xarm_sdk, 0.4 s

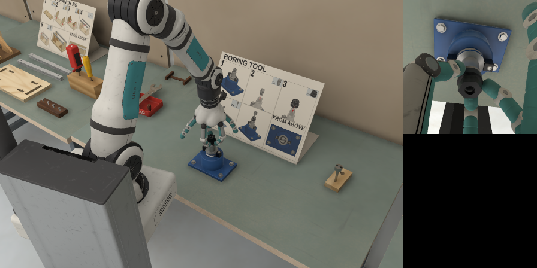R 473 -84 949, 0 0 -100, -87 -49 0, 30, tips 0 -23 146, 89 -29 145, 15 18 146, -12 20 147, -96 -31 142. Base. Camera -502 -493 1864, 70 32 -64, 38 -92 -5
arm.set_servo_cartesian([473.0, -84.3, 949.4, -180.0, 0.0, -60.3])
arm.set_gripper_position(163)
arm.move_thumb(0.0, -22.8, 146.4)
arm.move_index(89.2, -28.9, 145.3)
arm.move_middle(14.6, 18.1, 146.5)
arm.move_ring(-12.3, 20.0, 146.5)
arm.move_little(-96.0, -31.3, 142.4)
base.move(0.0, 0.0, 0.0)

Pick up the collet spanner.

arm.set_servo_cartesian([472.7, -84.2, 961.4, -180.0, 0.0, -60.4])
arm.set_gripper_position(229)
arm.move_thumb(0.0, -29.3, 146.4)
arm.move_index(102.2, -32.9, 137.3)
arm.move_middle(17.8, 23.3, 146.4)
arm.move_ring(-16.7, 24.1, 146.5)
arm.move_little(-105.0, -34.3, 135.4)
